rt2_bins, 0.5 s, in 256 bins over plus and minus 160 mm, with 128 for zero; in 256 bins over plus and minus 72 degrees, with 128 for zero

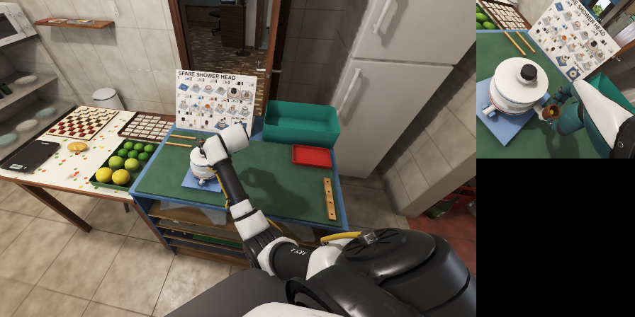R 545 -265 127, 1 1 -100, 92 -39 0, 25, tips 14 24 124, 24 65 125, 6 64 125, -10 41 58, -21 41 52. Base. Camera 62 -43 701, 59 -33 -73, -48 -87 0

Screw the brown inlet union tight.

0 128 128 129 128 128 24 228 128 128 128 128 128 128 128 128 128 127 129 127 128 128 128 128 128 128
